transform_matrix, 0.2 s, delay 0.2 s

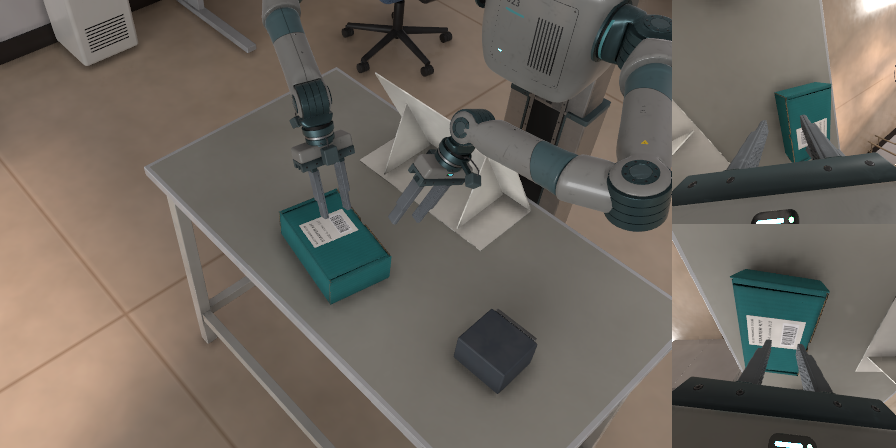R 623 -120 125, 11 38 -92, -96 27 0, 46. L 554 30 161, 37 -25 -90, 87 -24 42, 60. Base. Camera 1396 643 1285, -48 -47 -75, -71 71 1
right matrix: -0.247 -0.963 0.108 0.623 -0.884 0.270 0.383 -0.120 -0.398 -0.001 -0.917 0.125; gripper: 0.046
left matrix: 0.316 0.875 0.367 0.554 0.940 -0.237 -0.246 0.030 -0.128 0.423 -0.897 0.161; gripper: 0.060
base: 0.000 0.000 0.000

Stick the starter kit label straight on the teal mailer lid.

right matrix: -0.262 -0.962 0.073 0.596 -0.928 0.272 0.257 -0.173 -0.267 0.000 -0.964 0.187; gripper: 0.060
left matrix: 0.316 0.875 0.367 0.553 0.940 -0.236 -0.246 0.030 -0.128 0.423 -0.897 0.161
